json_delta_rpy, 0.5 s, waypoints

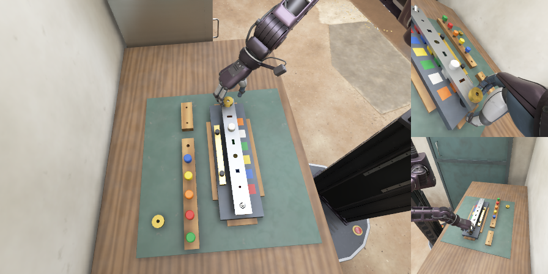R 298 -464 82, 0 0 -100, 98 -20 0, 48, tips 13 10 105, 21 72 105, 5 69 105, -9 34 55, -18 33 49. Base. Camera 574 -167 599, -24 -40 -89, -82 56 -3

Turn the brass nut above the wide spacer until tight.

{"arm": {"position": {"x": -30.7, "y": -8.7, "z": -0.2}, "rotation": {"roll": -0.1, "pitch": 0.0, "yaw": -0.2}, "grip": 0.53, "thumb": {"thumb_x": 0.0, "thumb_y": 0.1, "thumb_z": 0.0}, "index": {"index_x": -1.8, "index_y": -9.5, "index_z": 0.0}, "middle": {"middle_x": 0.0, "middle_y": -0.6, "middle_z": 0.7}, "ring": {"ring_x": -0.1, "ring_y": -0.3, "ring_z": 0.0}, "little": {"little_x": 0.3, "little_y": 0.0, "little_z": 0.0}}, "base": {"forward": 0.1, "left": -0.1, "turn_left": 0.0}}
